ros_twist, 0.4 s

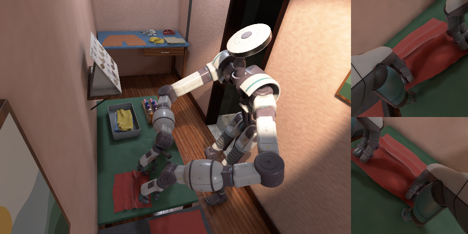R 709 232 25, -9 0 -100, 100 3 -9, 26, tips 22 35 153, 30 81 155, 6 82 154. L 732 411 25, -10 2 -99, -98 15 11, 26, tips 21 -35 154, 30 -81 155, 6 -81 154. Base. Camera 861 1038 1110, -27 -74 -62, -96 29 7

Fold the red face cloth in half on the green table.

right_twist: {linear: {x: -0.003, y: 0.000, z: -0.006}, angular: {x: 0.00, y: 0.00, z: 0.00}}
right_gripper: {position: 0.026}
right_thumb: {thumb_x: 0.000, thumb_y: 0.000, thumb_z: 0.000}
right_index: {index_x: 0.000, index_y: 0.000, index_z: 0.000}
right_middle: {middle_x: 0.000, middle_y: 0.000, middle_z: 0.000}
left_twist: {linear: {x: -0.005, y: 0.000, z: -0.003}, angular: {x: 0.00, y: 0.00, z: 0.00}}
left_gripper: {position: 0.026}
left_thumb: {thumb_x: 0.000, thumb_y: 0.000, thumb_z: 0.000}
left_index: {index_x: -0.003, index_y: 0.001, index_z: 0.000}
left_middle: {middle_x: 0.000, middle_y: 0.000, middle_z: 0.000}
cmd_vel: {linear: {x: 0.000, y: 0.000}, angular: {z: 0.000}}
